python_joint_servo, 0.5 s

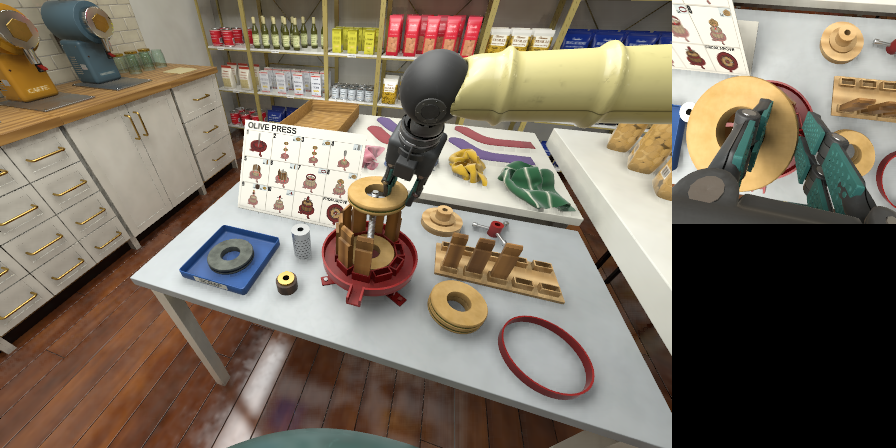R joints 125 37 79 123 -85 -79 -77, 629 -29 1048, 42 4 -91, -27 -95 -17, 36. Torso joints 495. Head 11 40. Camera 134 15 1353, 75 14 -64, 19 -98 0
arm.servo_j([2.180, 0.649, 1.379, 2.146, -1.491, -1.385, -1.342])
arm.gripper.move(0.036)
torso.move(0.495)
head.move(0.186, 0.698)

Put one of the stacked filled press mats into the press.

arm.servo_j([2.144, 0.653, 1.346, 2.183, -1.551, -1.346, -1.302])
arm.gripper.move(0.027)
torso.move(0.494)
head.move(0.189, 0.696)
